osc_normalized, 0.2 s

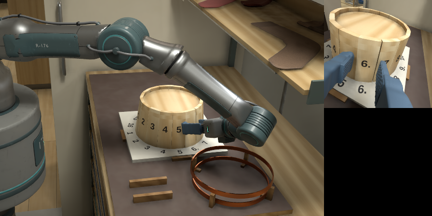R 641 -82 99, -31 84 -45, 95 32 -5, 46. Base. Camera 332 -1103 701, 16 87 -46, 99 -16 5

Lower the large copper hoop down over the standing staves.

[0.032, -0.079, 0.021, 0.002, 0.003, -0.026, 0.61, 0.000, 0.000, 0.000]
